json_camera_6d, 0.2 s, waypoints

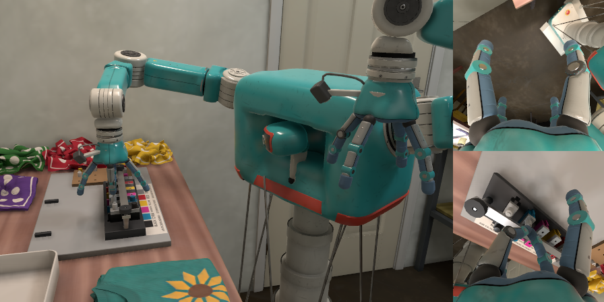R -277 95 968, -3 95 30, -20 -30 93, 0, tips 0 -2 122, 75 0 122, 0 4 122, -79 0 121. L 210 27 558, -3 96 29, -64 -24 73, 126, tips 0 73 123, 73 0 123, 0 -73 123, -73 0 123. Base. Camera 488, 3 -95 -30
{"right": {"position": [-0.277, 0.095, 0.968], "rotation": [-0.980, 0.033, -0.196, -0.196, -0.296, 0.935], "gripper": 0.000, "thumb": [0.000, -0.002, 0.122], "index": [0.075, 0.000, 0.122], "middle": [0.000, 0.004, 0.122], "ring": [-0.079, 0.000, 0.121]}, "left": {"position": [0.210, 0.027, 0.558], "rotation": [-0.770, 0.161, -0.617, -0.637, -0.243, 0.731], "gripper": 0.126, "thumb": [0.000, 0.073, 0.123], "index": [0.073, 0.000, 0.123], "middle": [0.000, -0.073, 0.123], "ring": [-0.073, 0.000, 0.123]}, "base": [0.000, 0.000, 0.000]}

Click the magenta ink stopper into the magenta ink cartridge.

{"right": {"position": [-0.278, 0.086, 0.967], "rotation": [-0.980, 0.032, -0.195, -0.196, -0.296, 0.935], "gripper": 0.000, "thumb": [0.000, 0.017, 0.106], "index": [0.081, 0.000, 0.120], "middle": [0.000, -0.025, 0.095], "ring": [-0.083, 0.000, 0.118]}, "left": {"position": [0.210, 0.027, 0.558], "rotation": [-0.770, 0.161, -0.617, -0.637, -0.243, 0.731], "gripper": 0.126, "thumb": [0.000, 0.073, 0.123], "index": [0.073, 0.000, 0.123], "middle": [0.000, -0.073, 0.123], "ring": [-0.073, 0.000, 0.123]}, "base": [0.000, 0.000, 0.000]}
